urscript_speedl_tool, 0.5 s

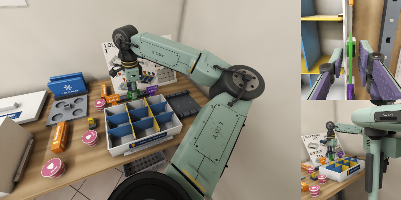R -82 367 428, 0 100 0, -35 0 94, 24. Base. Head -1 44. Camera 475, 0 70 72, 100 0 0

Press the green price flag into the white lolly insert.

speedl(in_tool([-0.010, -0.008, -0.080, 0.00, 0.00, -0.02]), a=5)
rq_move(140)
set_base([0.000, 0.000, 0.000])
set_head([0.00, 0.00])
